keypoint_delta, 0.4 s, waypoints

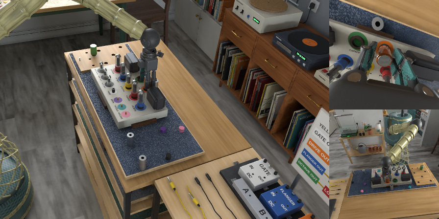R 2 982 1288, 0 100 0, 44 0 -90, 47. Base. Camera 1096, 6 67 74, 100 -8 0

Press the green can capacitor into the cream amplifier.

R500496500501500500501500500 B500500500
